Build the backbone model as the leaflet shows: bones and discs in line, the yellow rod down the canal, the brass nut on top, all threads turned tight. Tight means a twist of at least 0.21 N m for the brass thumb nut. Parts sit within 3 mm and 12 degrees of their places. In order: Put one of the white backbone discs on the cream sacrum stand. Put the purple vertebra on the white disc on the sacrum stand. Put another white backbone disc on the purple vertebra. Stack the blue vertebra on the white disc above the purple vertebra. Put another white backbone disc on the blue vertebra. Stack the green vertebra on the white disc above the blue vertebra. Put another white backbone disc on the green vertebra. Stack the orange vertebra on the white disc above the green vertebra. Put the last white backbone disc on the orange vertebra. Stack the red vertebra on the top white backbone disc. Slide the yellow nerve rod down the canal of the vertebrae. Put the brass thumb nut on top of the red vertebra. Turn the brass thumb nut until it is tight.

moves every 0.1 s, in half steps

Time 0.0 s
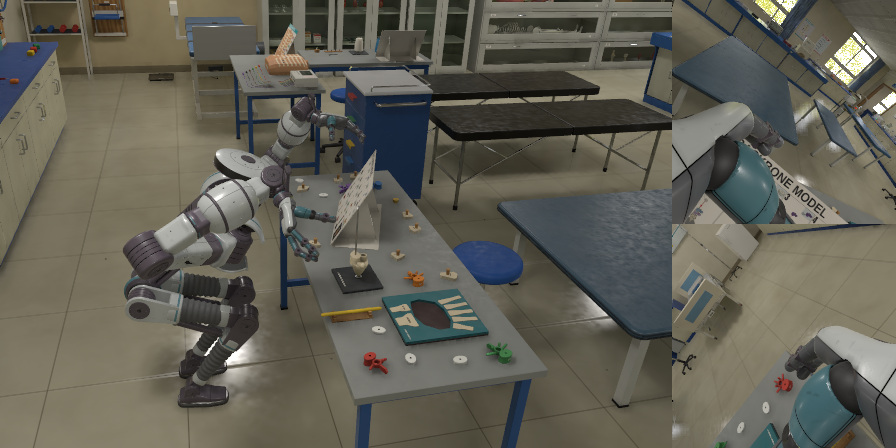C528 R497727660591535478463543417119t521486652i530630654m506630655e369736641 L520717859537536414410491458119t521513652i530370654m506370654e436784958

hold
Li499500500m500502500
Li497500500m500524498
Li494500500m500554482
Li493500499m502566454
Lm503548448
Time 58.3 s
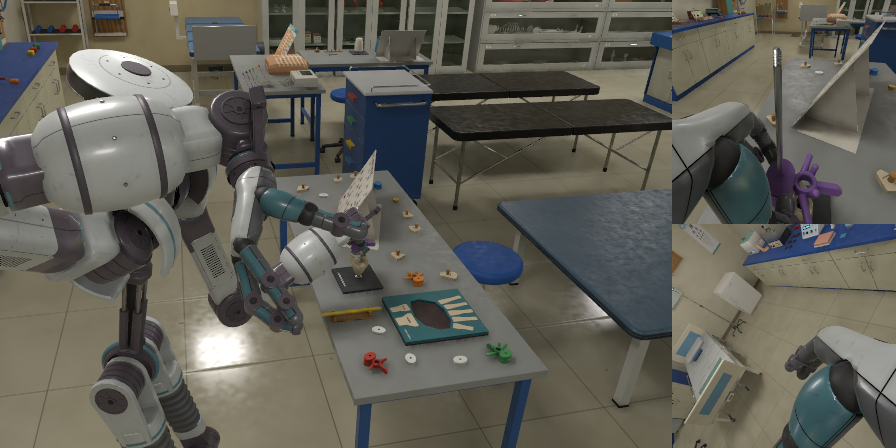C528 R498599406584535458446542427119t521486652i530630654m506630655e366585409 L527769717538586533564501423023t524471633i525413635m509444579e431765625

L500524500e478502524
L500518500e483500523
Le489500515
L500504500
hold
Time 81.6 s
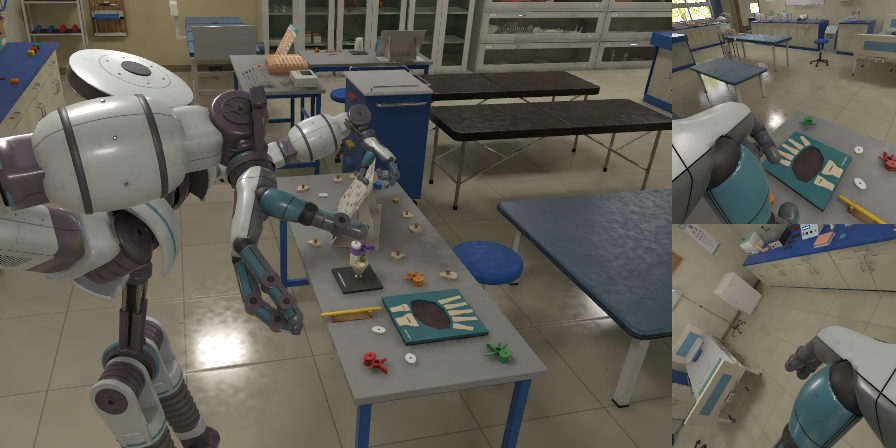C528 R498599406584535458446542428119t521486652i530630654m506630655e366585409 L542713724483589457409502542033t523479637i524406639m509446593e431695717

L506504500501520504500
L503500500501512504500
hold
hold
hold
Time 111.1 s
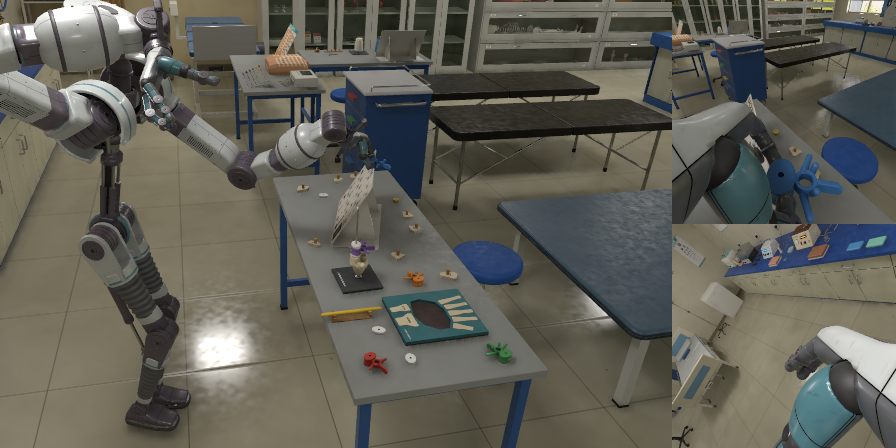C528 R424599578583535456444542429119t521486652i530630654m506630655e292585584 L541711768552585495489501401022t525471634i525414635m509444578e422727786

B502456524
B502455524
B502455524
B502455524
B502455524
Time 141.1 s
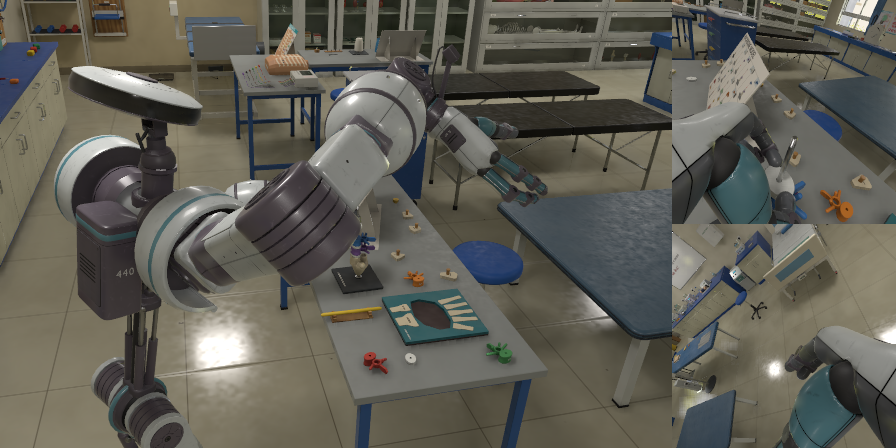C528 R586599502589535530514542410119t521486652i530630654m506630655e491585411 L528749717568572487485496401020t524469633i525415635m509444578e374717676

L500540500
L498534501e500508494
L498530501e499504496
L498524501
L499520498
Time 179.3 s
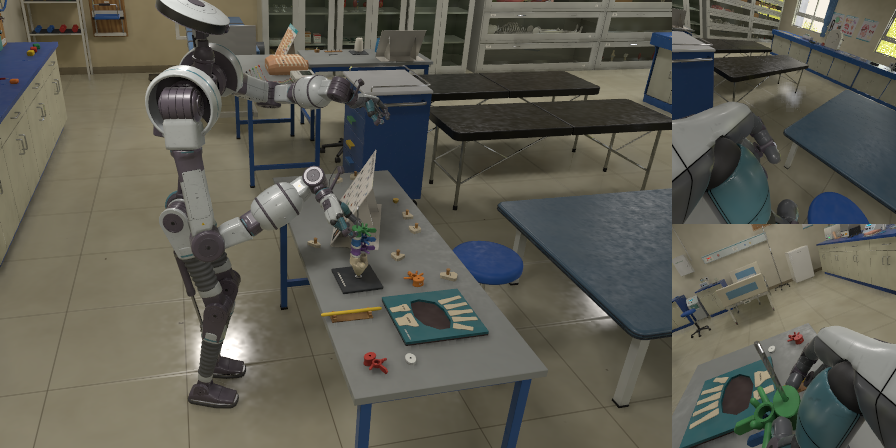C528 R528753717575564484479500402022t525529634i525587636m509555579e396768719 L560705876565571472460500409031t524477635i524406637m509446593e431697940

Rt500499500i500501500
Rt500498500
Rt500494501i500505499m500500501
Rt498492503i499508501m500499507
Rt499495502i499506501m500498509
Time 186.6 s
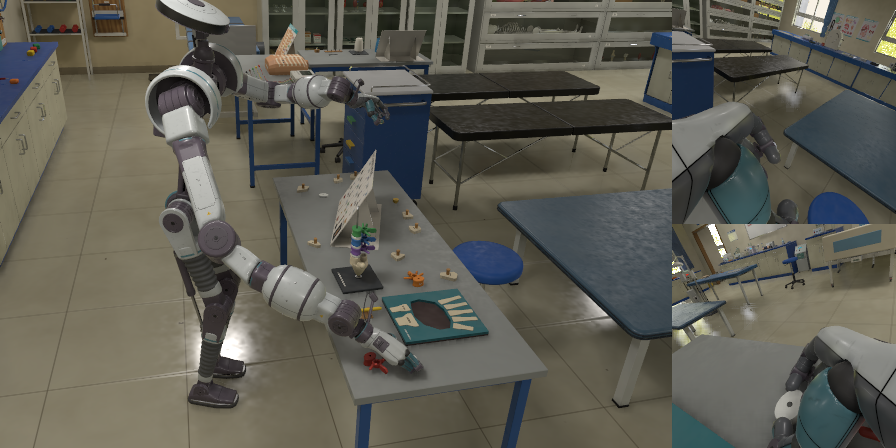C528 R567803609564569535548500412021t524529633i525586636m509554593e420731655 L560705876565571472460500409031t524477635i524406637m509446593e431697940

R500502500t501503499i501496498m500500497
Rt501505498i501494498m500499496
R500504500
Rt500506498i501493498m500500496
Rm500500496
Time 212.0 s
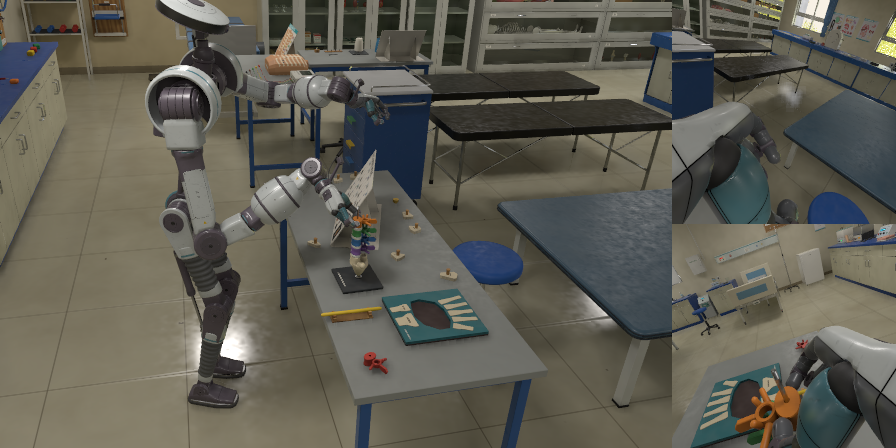C528 R529744717575565487484498401022t524529634i525586635m509556579e397768723 L560705876565571472460500409031t524477635i524406637m509446593e431697940

Rt498491503i498509502m500499506
Rt500494502i499507502m500500507
Rt500499501m500500507
R497498500500498500500t501501499i500499500m500500507e497500484
R492494499500492500500i500499499m500499506e494498463
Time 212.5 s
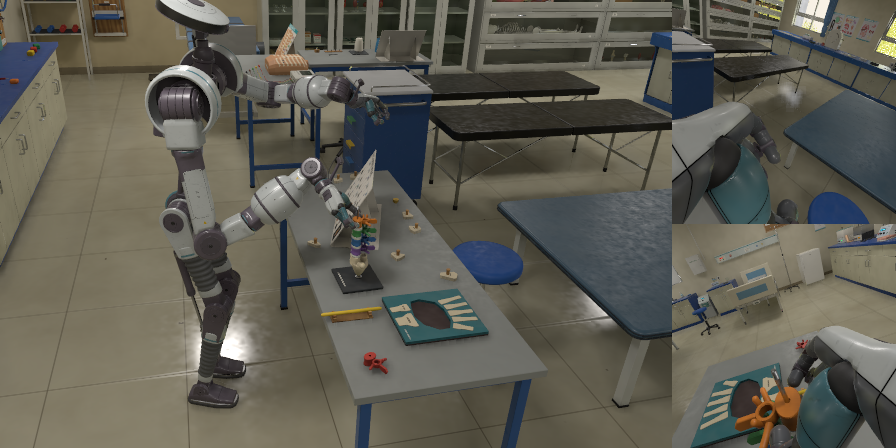C528 R528744717575565487485498401033t523522636i524594637m509556588e397768722 L560705876565571472460500409031t524477635i524406637m509446593e431697940

R486490499500488500500m500499505e488496447
R483486499500484500500e486494441
R484484500500486500500e486492451
Re492496473
hold
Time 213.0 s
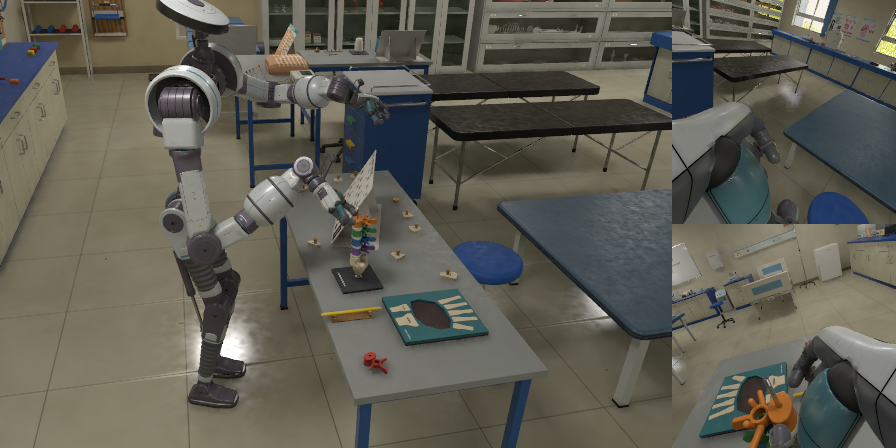C528 R525741717576565494495497400031t524522635i524593636m509555593e395767711 L560704876565571472460500409031t524477635i524406637m509446593e431697940

hold
hold
hold
hold
R481496506
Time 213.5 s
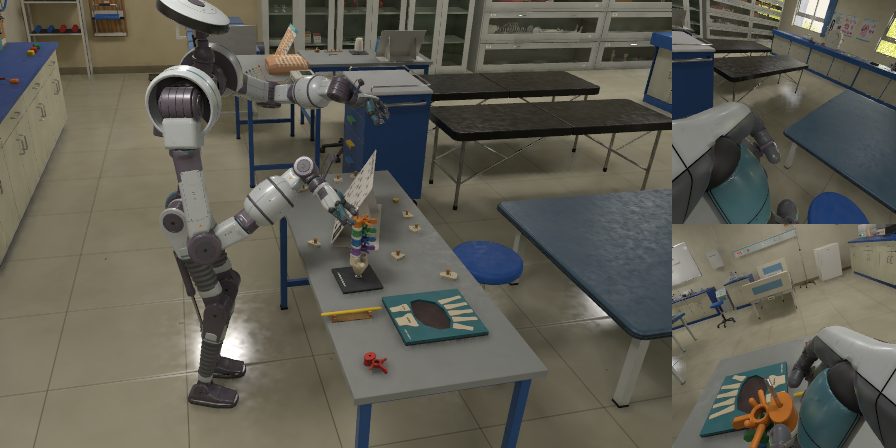C528 R525741717576565494495497400031t524522635i524593636m509555593e395767711 L560705876565571472460500409031t524477635i524406637m509446593e431697940

R462490514
R447488533500498500500e468506509
R447488552500496500500e468504512
R459494578497484500500e471504509
R475498599496470501500e477502501
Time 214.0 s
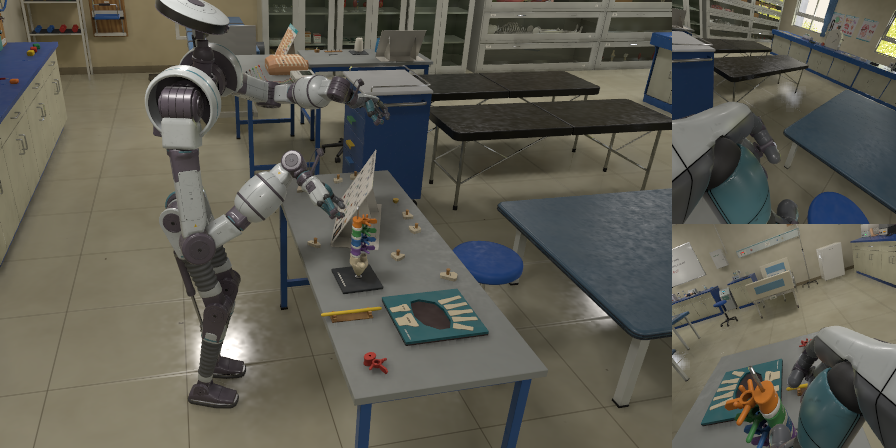C528 R515738727576565497499497400031t524522635i524593636m509555593e388768713 L560704876565571472460500409031t524477635i524406637m509446593e431697940

R487512610494462502500e482502495
R495510613496460501500e491500492
R499514615497458500500e494498490
R499518615499458498500e497498487
R499520615497458497500e498498486
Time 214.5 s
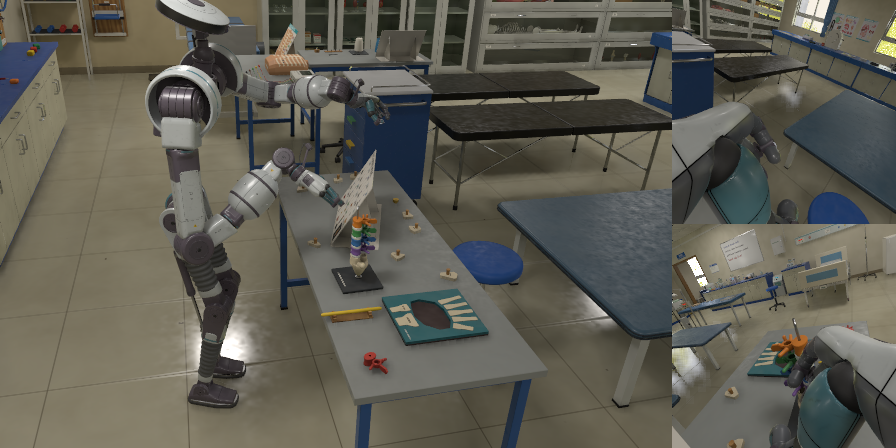C528 R512741756573566519532493405031t524522635i524593636m509555593e385768712 L560705876565571472460500409031t524477635i524406637m509446593e431697940

R499520615497458497500e504498486
R496520615499458496500e505496485
R495524613500458494500e510496484
R495524613502456496500e512496484
R494526612502456496500e518496484
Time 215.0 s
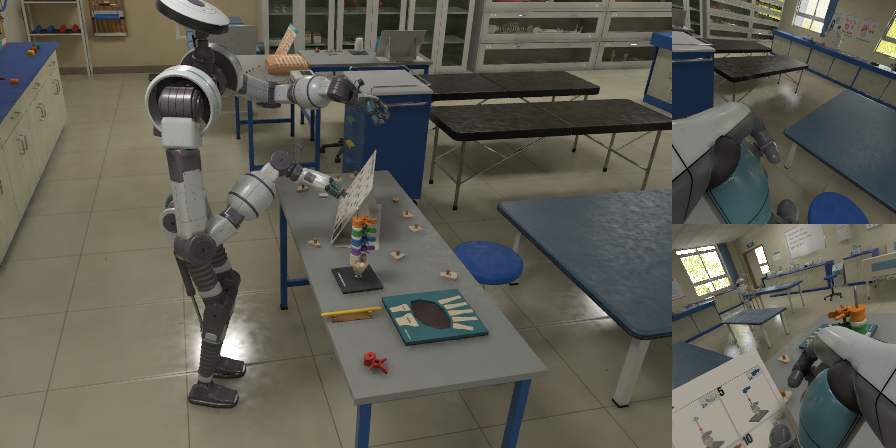C528 R511747786564564542561489422031t524522635i524593636m509555593e388767710 L560705876564571472460500409031t524477635i524406637m509446593e431697940

R491524611502458496500e524494485
R489528613503458497500e528494486
R489528613505458496500e534494487
R488530611506456498500e538494488
R487532610504456499500e545494490
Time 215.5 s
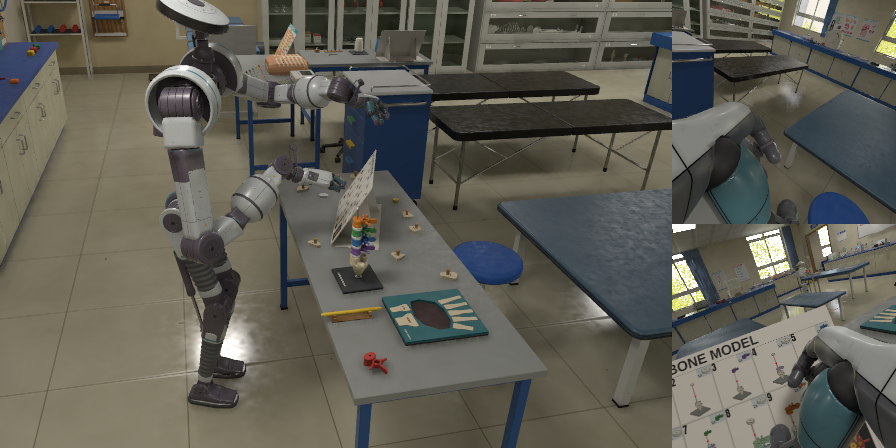C528 R508753815548562563584488447031t524522635i524593636m509555593e395766708 L560705876564571472460500409031t524477635i524406637m509446593e431697940

R487530610504456499500e554490495
R487534610504458502500e562488499
R487536610503458503500e571484502
R487538610501456504500e580482507
R488540611501456504500e589478510
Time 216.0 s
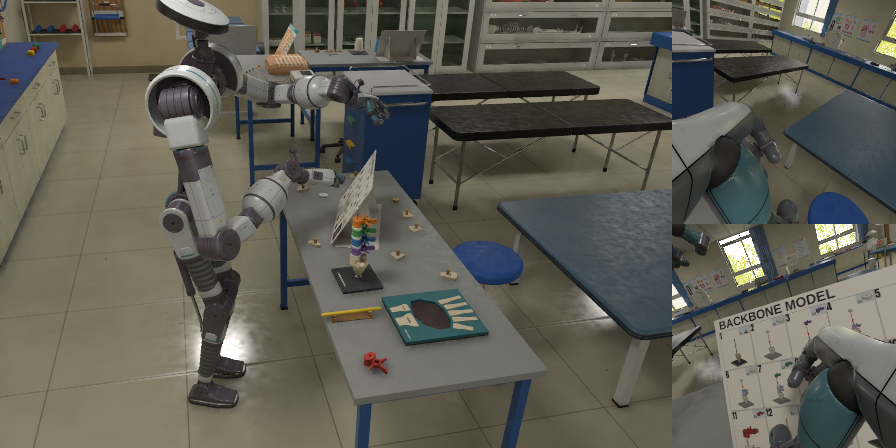C528 R503761840525561575597489476031t524522635i524593636m509555593e410763710 L560705876565571472460500409031t524477635i524406637m509446593e431697940

R490544610500456506500e598472518
R493544607497458505500e606466524
R494548603492458507500e613458532
R496554605490458506500e619450542
R500556601488460505500e621442551
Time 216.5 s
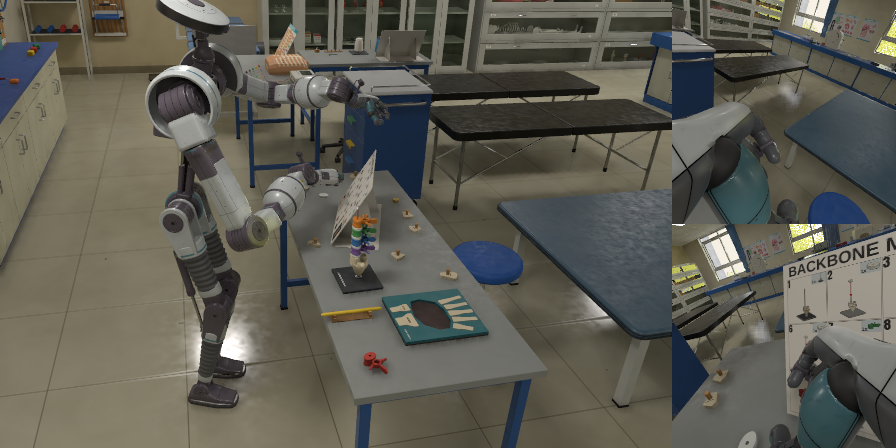C528 R499772867495564577599494512031t524522635i524593636m509555593e435755718 L560705876565571472460500408031t524477635i524406637m509446593e432697940

R503560595486462505500
R506562583486466505500
R511558570487472503500
R510554555490482501500
R508548543
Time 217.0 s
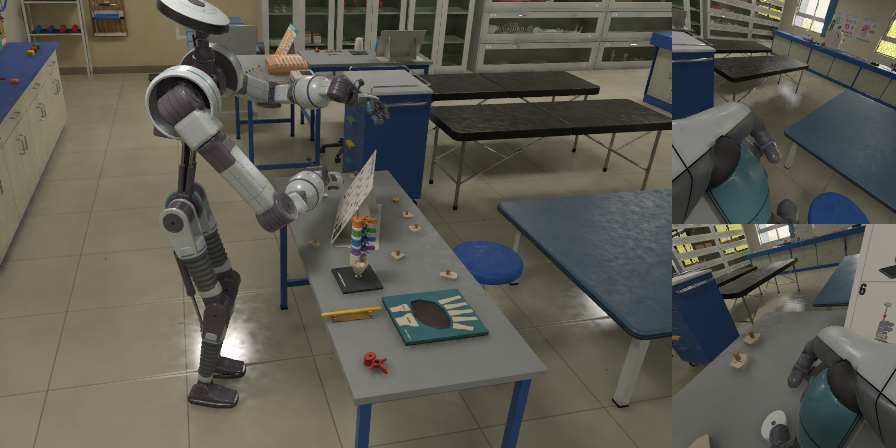C528 R499789889472572564591500540031t524522635i524593636m509555593e457742733 L560705876565571472460500408031t524477635i524406637m509446593e432697940

R502540530497496500500e504494539
R500532521e500498527
R502518511e499498514
Re497504505
hold
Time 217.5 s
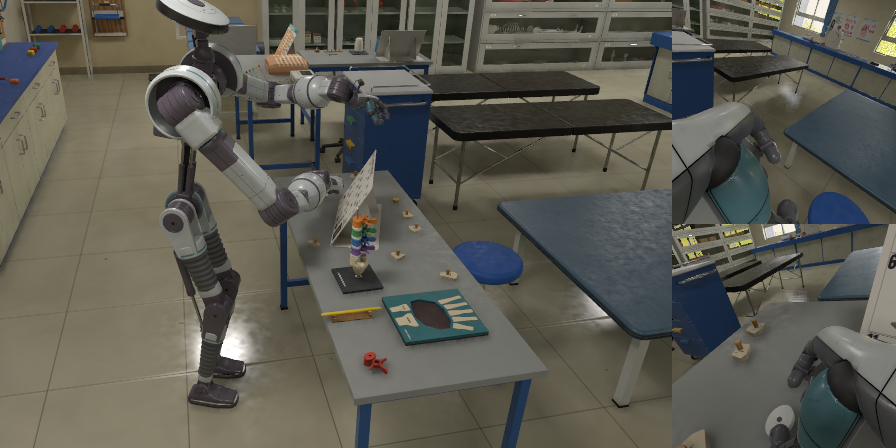C528 R499796894471572563591500542031t524522635i524593636m509555593e457742740 L560705876565571472460500409031t524477635i524406637m509446593e431697940

hold
hold
R494512505
R489526512500502500500
R488534516
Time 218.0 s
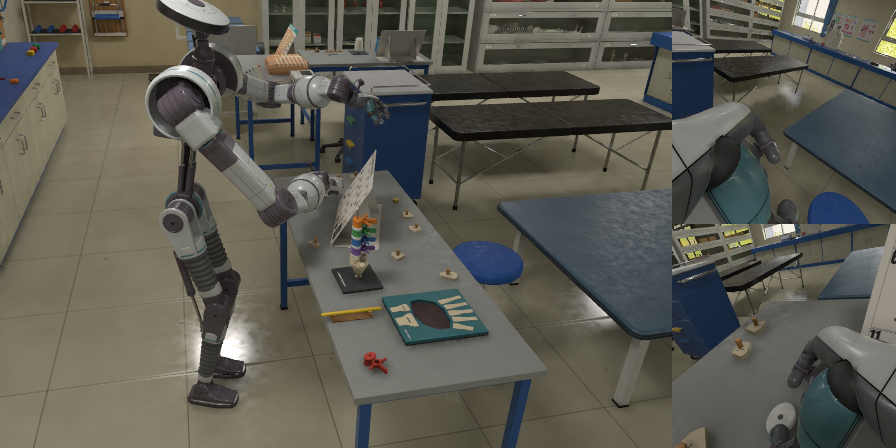C528 R499797894471572562591500542031t524522635i524593636m509555593e456743741 L560705876565571472460500409031t524477635i524406637m509446593e431697940

R490530516
R493522514
R494518511e491504514
Re492502507
R497506503500502500500i500501501
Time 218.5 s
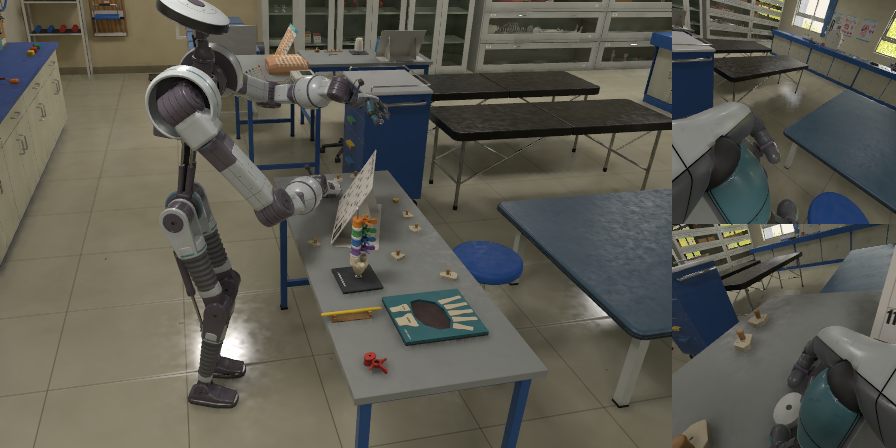C528 R497803898472572563591500541031t524522635i524593636m509555593e453745745 L560704876565571472460500409031t524477635i524406637m509446593e431697940

hold
hold
Rt500500501i499501502
Rt500504498i500497499
R500504500t500505498i500495499
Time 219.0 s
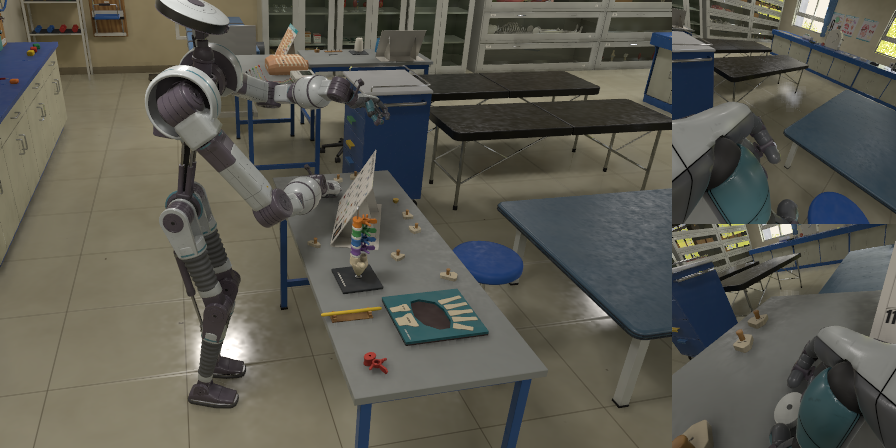C528 R497803898472572563591499541030t524523635i524593636m509555593e452745745 L560705876565571472460500409031t524477635i524406637m509446593e431697940

hold
R500500500i500496500
Rt500504500i501495500
R499502498t500504500i501495500
Rt500504500i501495500
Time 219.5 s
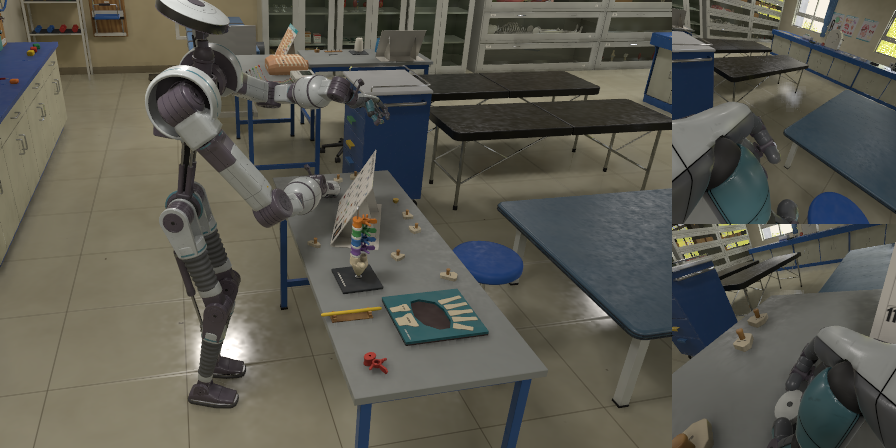C528 R497803898472572563591500541021t524529633i526585636m509555593e451746745 L560705876565571472460500409031t524477635i524406637m509446593e431697940

R500502500t500500499i500499499
R500504500t500502499i500497498m500500497
Rt500505498i500494497m500499496
R500502500i501494498
Rt500506498i501493498m500500496
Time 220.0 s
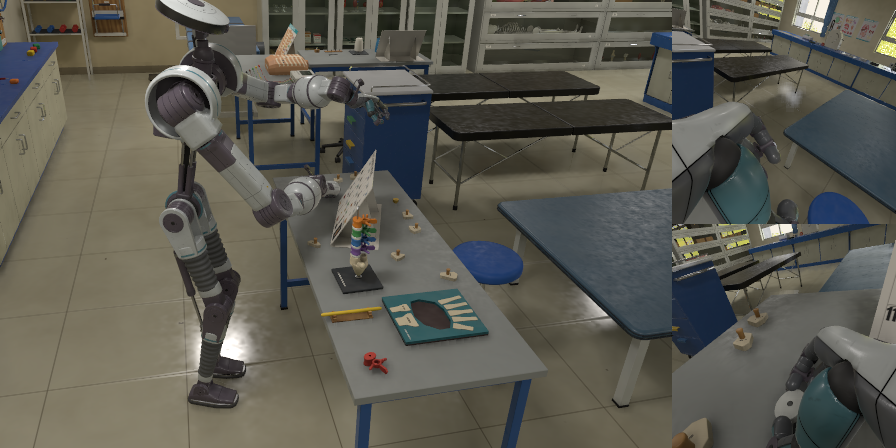C528 R496803898472572563591500541019t525530633i525585634m509554589e451746745 L560705876565571472460500409031t524477635i524406637m509446593e431697940

Rm500500496
Rm500500496
Rm500500496
hold
Rt499506498m500500496
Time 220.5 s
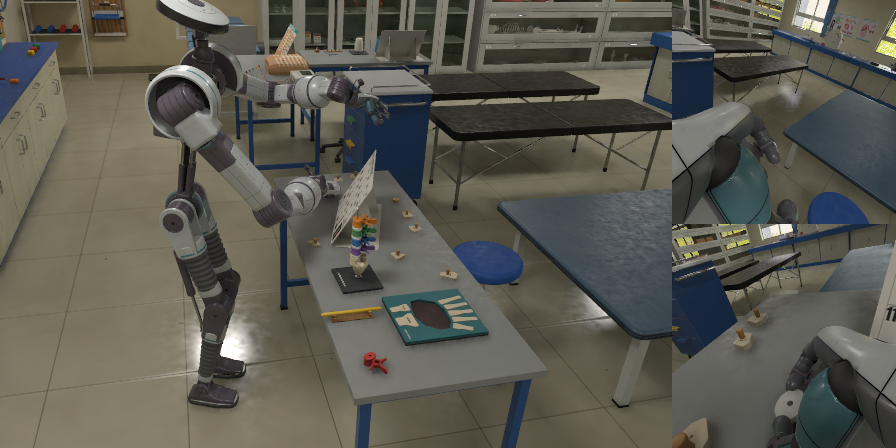C528 R496803898472572563591500541019t525530633i525585635m509554583e451746745 L560705876565571472460500409031t524477635i524406637m509446593e431697940

R500500500
R500484497m500501497e516490488
R501464492t499505499i501494499m500501498e531478478
R503440479t500502499i501496499m500501498e535474461
R501430465500500500500m500501500e523484451
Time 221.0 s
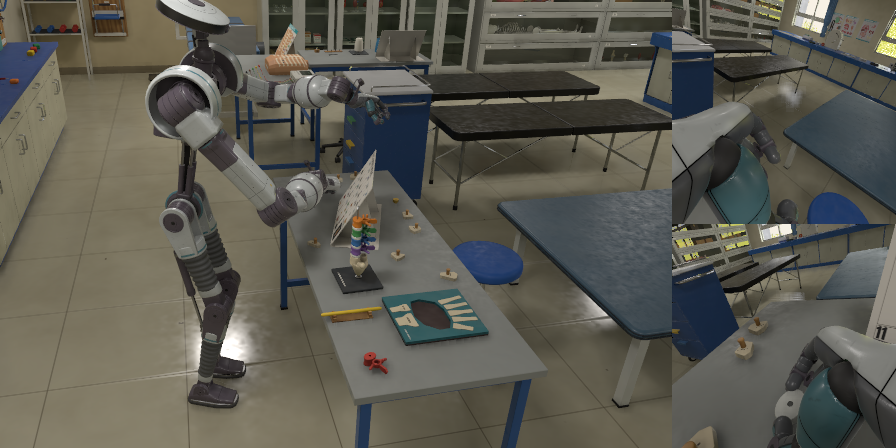C528 R497795895473572563592500540020t524530633i526585635m509555579e456743741 L560704876565571471460500409031t524477635i524406637m509446593e431697940

R502420451504510499500m500500501e491510438
R506416437507522499500t500503499i500495499e458534433
R509414426509532498500e435546435
R514416419509536498500t500504498i501494498m500500499e429546443
R516424415507538496500t500505498i501493498e430542450
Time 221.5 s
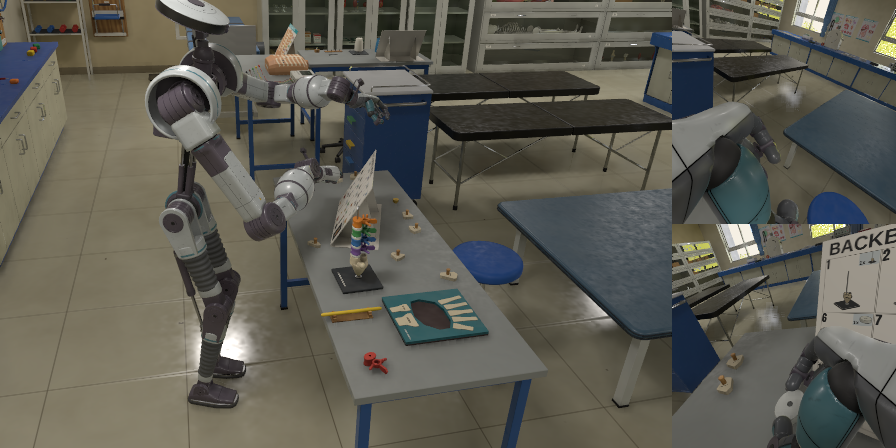C528 R500774878489569572598496519020t524530633i525585635m509555579e446750726 L560705876565571471459500409031t524477635i524406637m509446593e431697940

R520428413505538496500t500506498i501492498e435536459
R523432411503538497500e443528465
R525434410502538499500e451522471
R525438407499536498500e459516475
R525440407497536500500e469512479
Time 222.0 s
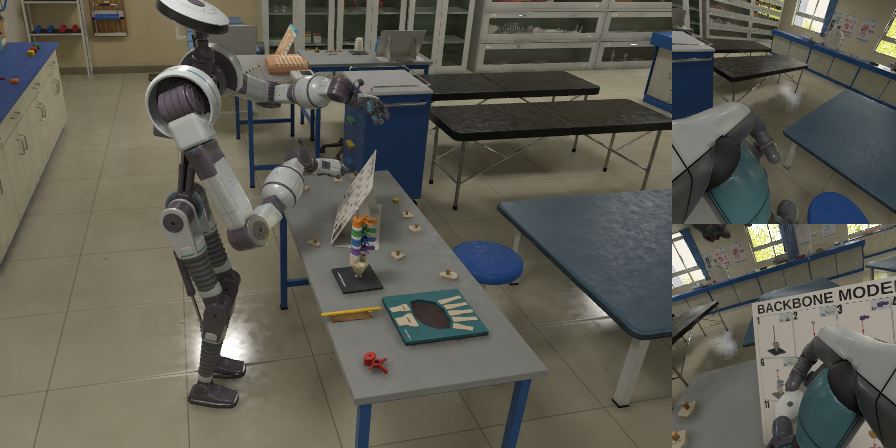C528 R507757855513568572599494488019t524530633i525585636m509555579e433756716 L560705876565571471459500409031t524477635i524406637m509446593e431697940

R526444405497536500500e477508480
R528446404496534501500e484504482
R529450403494532502500e490502482
R529448403494532502500e491502489
R529452403494530502500e483506496
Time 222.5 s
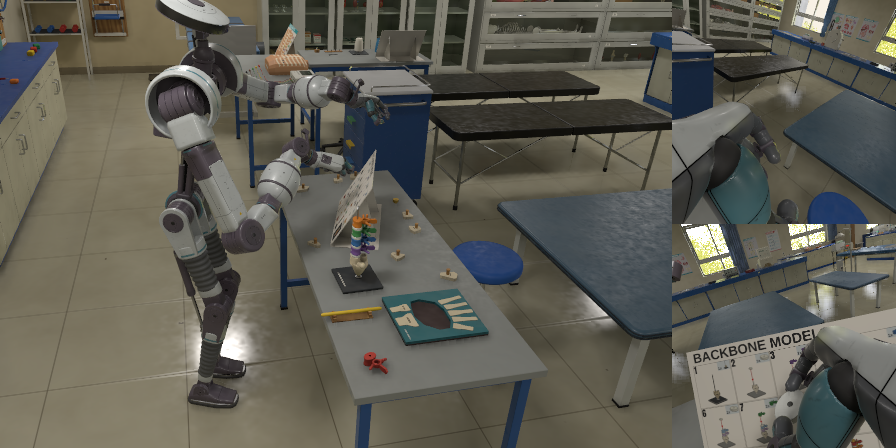C528 R514744830531570564592495461019t524530633i525585636m509555579e429757711 L560705876565571471459500409031t524477635i524406637m509446593e431697940

R528454401495528504500e489504494
R528456398494528505500e500496484
R528458396494526505500e509492477
R528458396495524504500e512488471
R527464394497522505500e509488465
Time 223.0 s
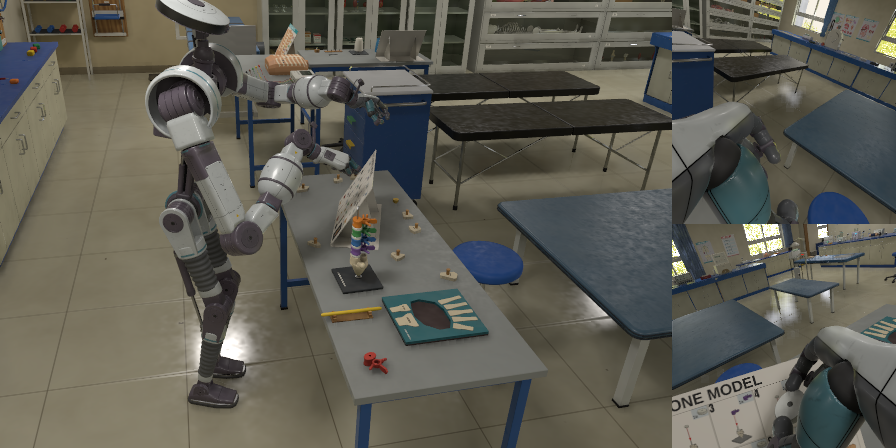C528 R521733804541573554581497442019t524530633i525585636m509555579e428756706 L560705876564571471459500409031t524477635i524406637m509446593e431697940

R527464394497520505500e508484461
R526464393498518504500e504482456
R523468392498516504500e501482449
R522472391498514504500t500505498i501494498e498482446
R520470389498512501500t500504498e494480441
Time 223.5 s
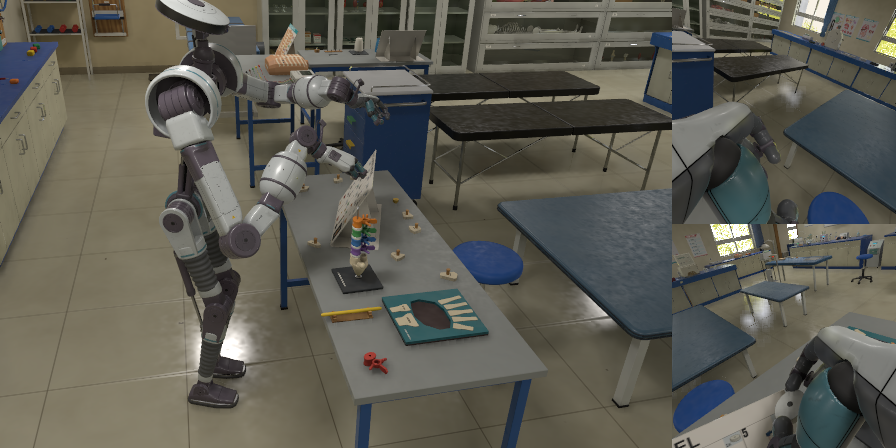C528 R527725777546575548573499431019t524530633i525585636m509555579e428752694 L560705876565571471459500409031t524477635i524406637m509446593e431697940

R519474388498512501500t500502499i501497499e486478435
R515478386501510502500m500500501e478478432
R512478386501510502500m500500502e471474427
R505486384500508500500e460476424
R504488385502508499500e451474423
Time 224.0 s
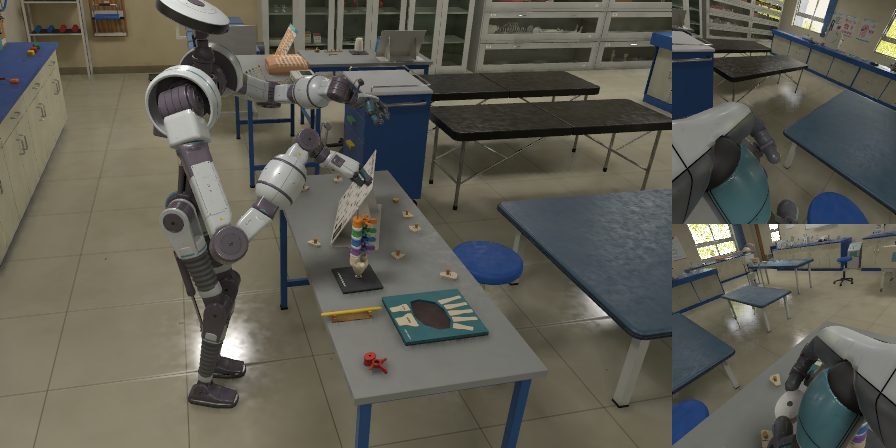C528 R530720748549575545567500426020t524530633i526585636m509555581e422746676 L560704876565571471459500409031t524477635i524406637m509446593e431697940

R499496387502506499500m500500501e441474424
R495498390e436472426
R490504400500504497500e430474431
R486512414e429476440
R486518430500504497500i500495498e432480453
